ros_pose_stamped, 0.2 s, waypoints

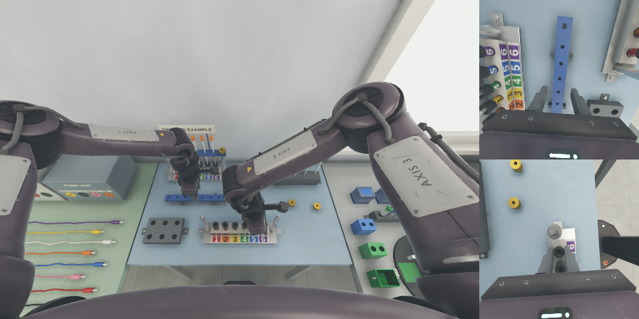R 356 -82 924, 0 -31 -95, -100 0 0, 20. L 486 171 911, 0 0 -100, -100 0 0, 46. Base. Head 0 52. Camera 129 3 1584, 61 0 -79, 0 -100 0
right_pose: {position: {x: 0.3563, y: -0.0818, z: 0.9238}, orientation: {x: 0.700, y: -0.697, z: 0.112, w: 0.111}}
right_gripper: {position: 0.0202}
left_pose: {position: {x: 0.4862, y: 0.1708, z: 0.9111}, orientation: {x: 0.706, y: -0.708, z: 0.001, w: 0.002}}
left_gripper: {position: 0.0464}
base: {forward: 0.0000, left: 0.0000, turn_left: 0.000}
head: {pan: 0.000, tilt: 0.907}

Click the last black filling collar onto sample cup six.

right_pose: {position: {x: 0.3565, y: -0.0828, z: 0.9375}, orientation: {x: 0.698, y: -0.698, z: 0.110, w: 0.111}}
right_gripper: {position: 0.0104}
left_pose: {position: {x: 0.4880, y: 0.1703, z: 0.9114}, orientation: {x: 0.706, y: -0.708, z: -0.001, w: -0.002}}
base: {forward: 0.0001, left: -0.0001, turn_left: 0.000}
